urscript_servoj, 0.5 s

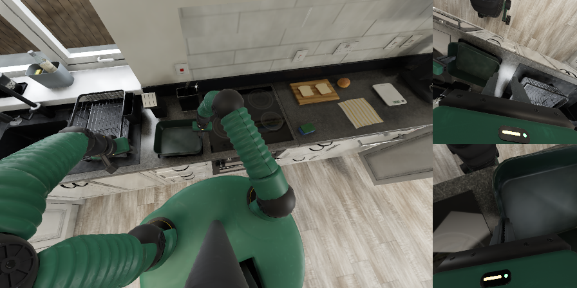R joints -12 61 1 89 16 27 12, 539 -58 810, 4 15 -99, 24 96 15, 4. L joints -2 -1 -16 131 6 35 -18, 416 266 1084, 26 0 -97, 0 100 0, 35. Torso joints 866. Base. Camera 93 -17 1662, 39 -13 -91, -31 -95 0
servoj([-0.2048, 1.0587, 0.0092, 1.5496, 0.2805, 0.4793, 0.2058]) # right
rq_move(246) # right
servoj([-0.0430, -0.0155, -0.2763, 2.2809, 0.0961, 0.6191, -0.3087]) # left
rq_move(174) # left
set_torso([0.866])
set_base([0.000, 0.000, 0.0000])

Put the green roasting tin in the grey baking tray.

servoj([-0.1532, 1.0831, 0.0568, 1.5537, 0.2950, 0.4406, 0.1564]) # right
rq_move(255) # right
servoj([-0.0428, -0.0189, -0.2763, 2.2845, 0.0950, 0.6180, -0.3082]) # left
